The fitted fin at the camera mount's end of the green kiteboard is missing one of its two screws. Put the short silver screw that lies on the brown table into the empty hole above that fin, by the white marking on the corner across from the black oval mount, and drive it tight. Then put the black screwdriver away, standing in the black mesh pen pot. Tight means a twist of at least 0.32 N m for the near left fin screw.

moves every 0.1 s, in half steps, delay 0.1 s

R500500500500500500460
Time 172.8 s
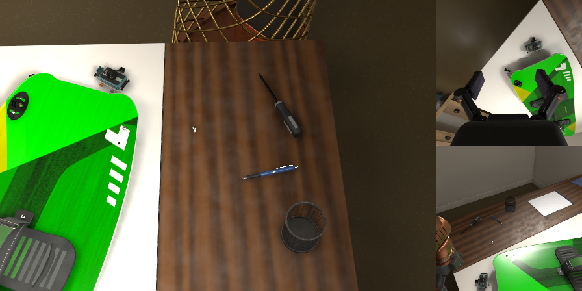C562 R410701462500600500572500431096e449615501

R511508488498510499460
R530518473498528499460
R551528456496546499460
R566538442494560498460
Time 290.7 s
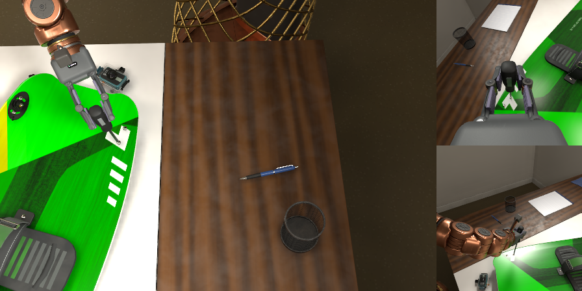C562 R438716377541554426410510457026e442658469

hold
hold
hold
R504504501
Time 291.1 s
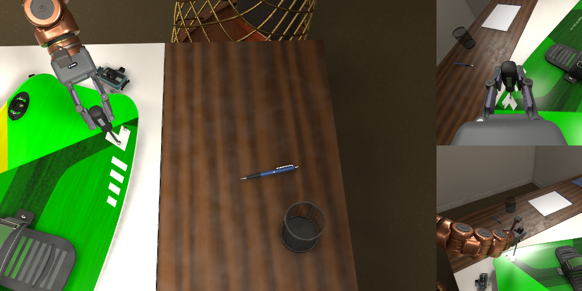C562 R438717377541554426410510457026e442658469

R506504502
R504504501
R500504500
R500504500
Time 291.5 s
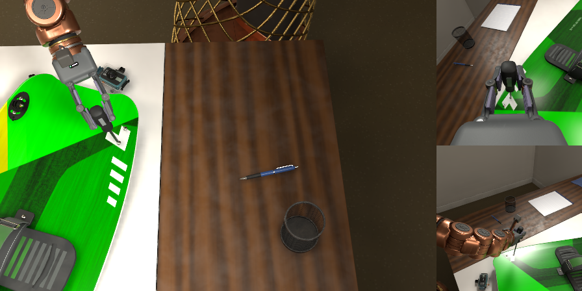C562 R438717377541554426410509457026e442658470

hold
hold
hold
R504502501
R506502502
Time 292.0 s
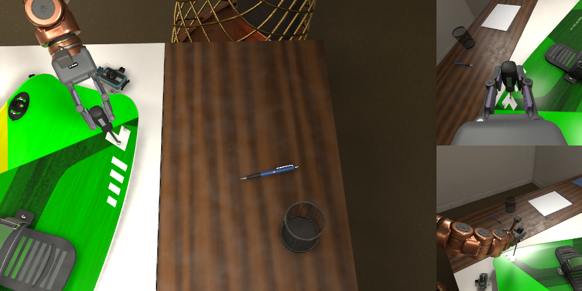C562 R438717377541554426410509457026e442658469

R504502501
R502504501
hold
R502504501
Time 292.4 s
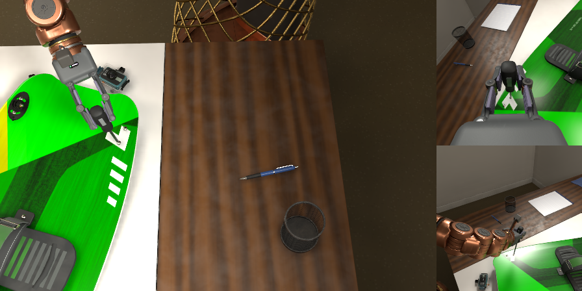C562 R438717377541554426410509457026e442658469

hold
hold
R504504501
R507502500
R504502501
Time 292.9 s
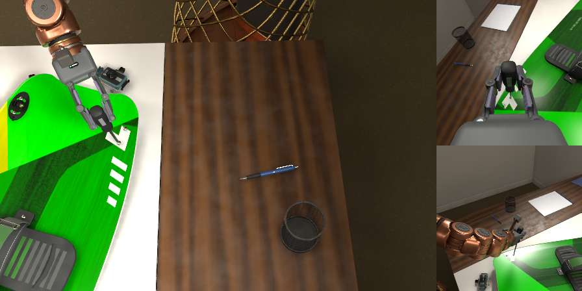C562 R438717377541554426410509457026e442658470

hold
hold
R502500501
R501496498
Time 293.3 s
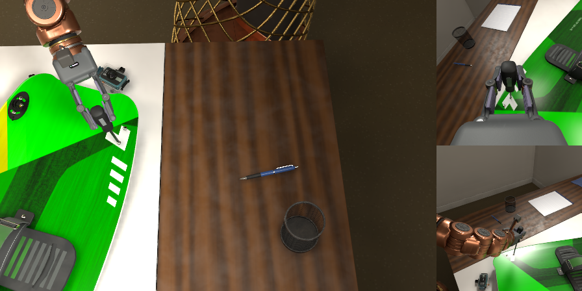C562 R438717377541554426410509457026e442658470

hold
R500496500
hold
hold
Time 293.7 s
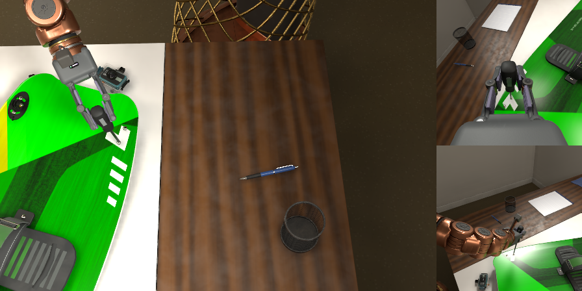C562 R438716377541554426410510457026e442657469

hold
R494494508494500498500
R490492513491502496500
R494490508492502497500
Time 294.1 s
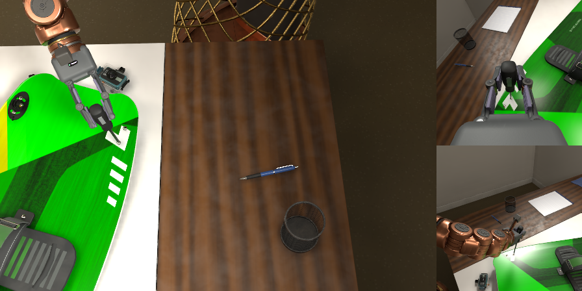C562 R438715378541551425410509457026e441657470

R504494495
R503498492500498500500
hold
hold
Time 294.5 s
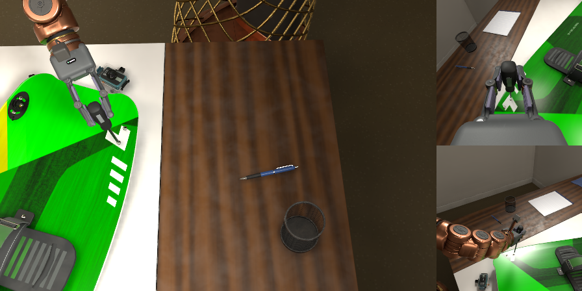C562 R437714378542550424410509457026e441658471

hold
hold
R496502505500516503500e514488521
R494504511500530503500
R500504510502538504500
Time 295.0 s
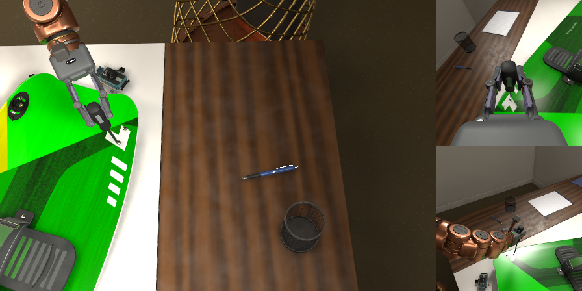C562 R437715378539550422409509460026e442657472

R498500503504538505500
R503496500502538507500e512466527
R497498500502540507500
R498498503504540505500
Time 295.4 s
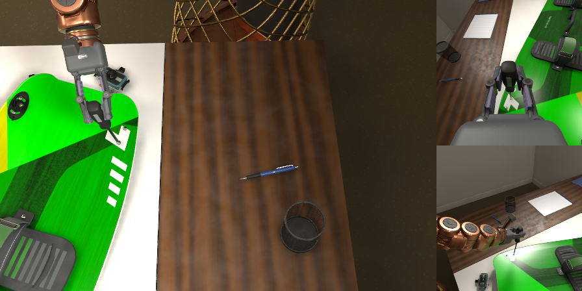C562 R437715379515551415401506487026e444651480

R499500502504540505500
R499500502502528504500
R500506503
hold
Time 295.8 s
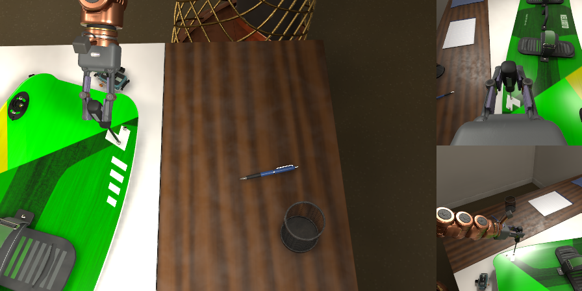C562 R437715379491552415401503512026e450650483

hold
R500500500500502500500
R500500500
R500500500500500500500
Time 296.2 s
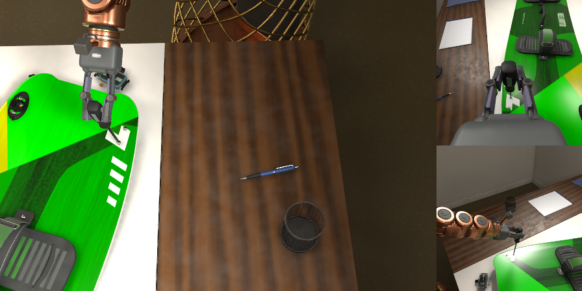C562 R436716379490552415401502513026e450651483

R500500500
R500502500
R500506500
R499508502
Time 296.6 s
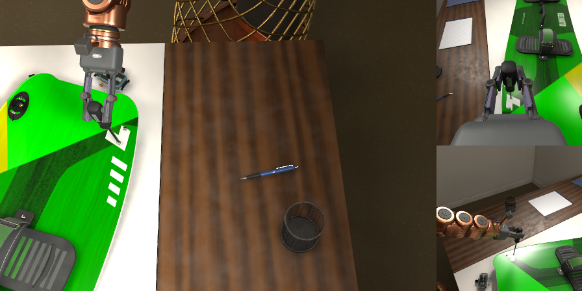C562 R437716379490552415401502513026e451651483

hold
hold
hold
hold
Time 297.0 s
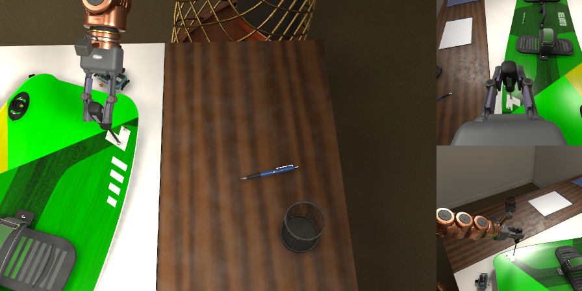C562 R437716379490552415401503513026e451652483

hold
hold
hold
R496502502
R493504502
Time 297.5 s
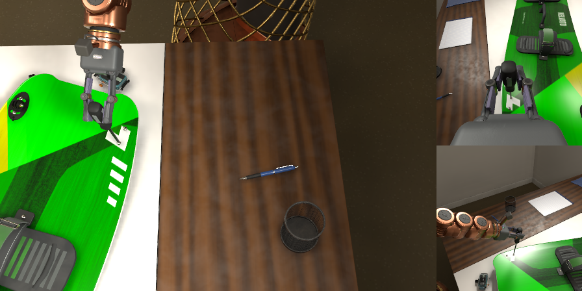C562 R437716379490552415401503513026e451652483

R496504502
hold
R500502500
R500502500
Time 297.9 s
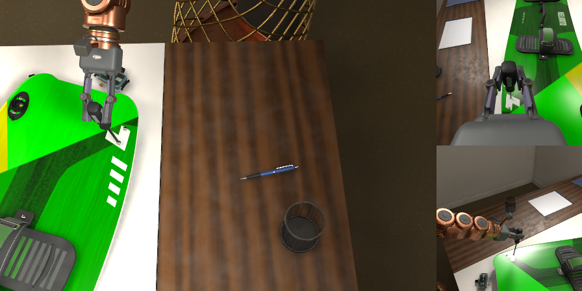C562 R436717379490552415401503513026e450652483

hold
hold
R500500500500492500500e486490492
R500500500498484499500
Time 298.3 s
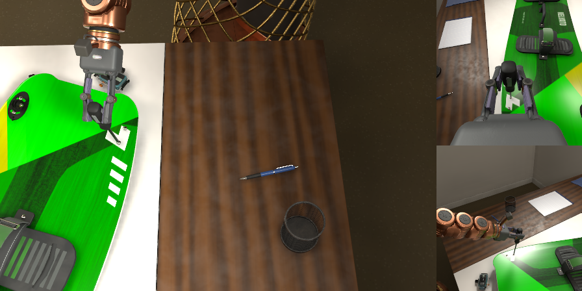C562 R436717379490552415401503513026e451652483

R501500498500474497500
R501500498500468497500
R500502500498462496500
R500500503496460495500
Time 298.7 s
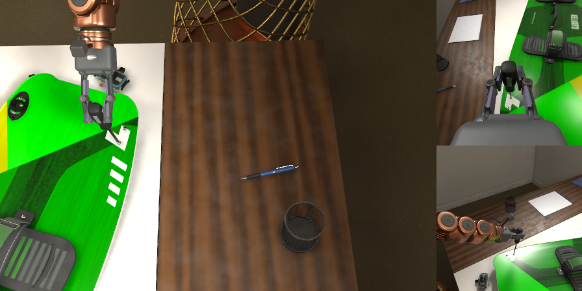C562 R437717379504552415400504498026e445648480

R500502503496460495500
R502502501498460496500
R502502501499458494500
R502500501498462496500
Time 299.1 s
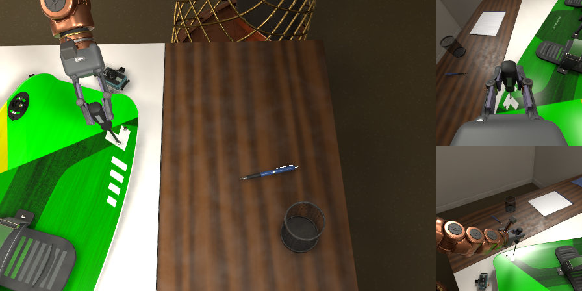C562 R437717379530550419405508470026e438650475

R500496503498476499500
R502488501
R500486500500502500500
R498488499500508500500
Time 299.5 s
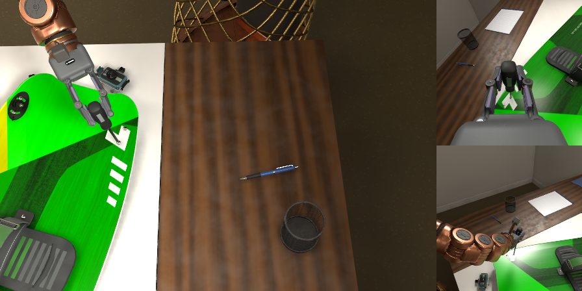C562 R437716379545549425412509454026e434654471

R500494500
hold
hold
hold
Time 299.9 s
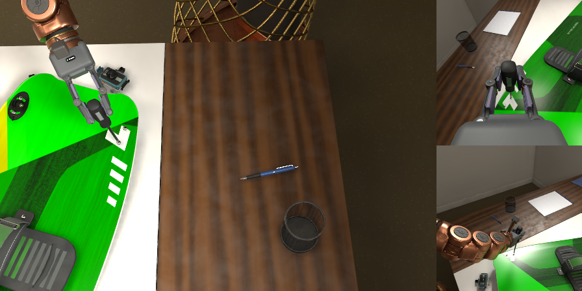C562 R437714379542549424410510457026e434652473

hold
hold
R501498498
hold
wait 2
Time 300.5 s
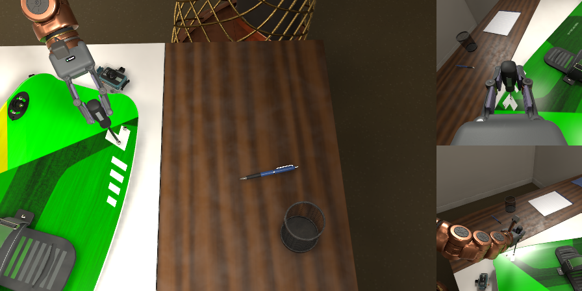C562 R437714379542549424410509457026e435652472

hold
R500498500
Re502502504
R499498502e501506506
Re500508507
Re500508507
